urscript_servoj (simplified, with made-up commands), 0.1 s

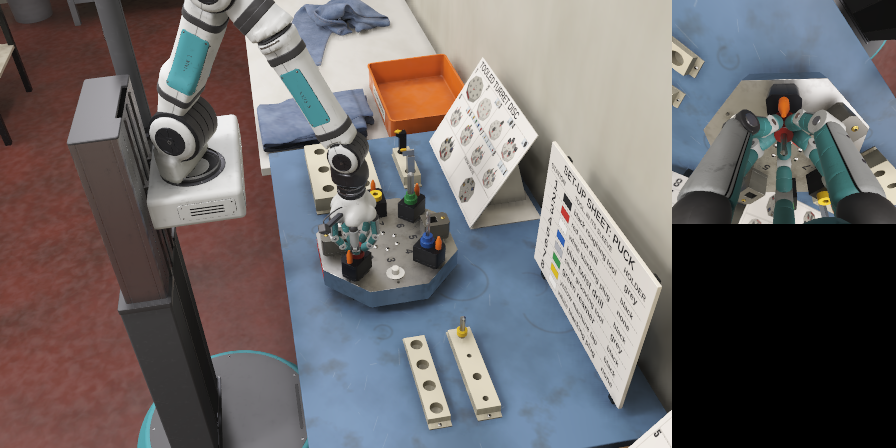R joints 26 17 135 4 27 -108, 396 -152 159, 2 2 -100, 18 98 2, 17, tips 0 -16 147, 15 -5 146, 10 14 147, -10 14 147, -16 -5 147. Torso joints 818. Base. Camera 245 -1310 1192, 7 77 -64, 99 -15 -6
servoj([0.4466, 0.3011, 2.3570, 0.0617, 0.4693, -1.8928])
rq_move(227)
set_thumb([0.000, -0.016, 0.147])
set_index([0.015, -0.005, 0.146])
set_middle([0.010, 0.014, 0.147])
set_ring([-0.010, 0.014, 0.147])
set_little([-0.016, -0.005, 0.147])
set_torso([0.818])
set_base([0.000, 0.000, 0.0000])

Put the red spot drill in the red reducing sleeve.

servoj([0.4461, 0.3149, 2.3567, 0.0612, 0.4548, -1.8920])
rq_move(250)
set_thumb([0.000, -0.003, 0.139])
set_index([-0.001, 0.000, 0.137])
set_middle([-0.003, -0.002, 0.136])
set_ring([0.000, -0.001, 0.137])
set_little([0.001, 0.001, 0.136])
set_base([0.000, 0.000, 0.0001])
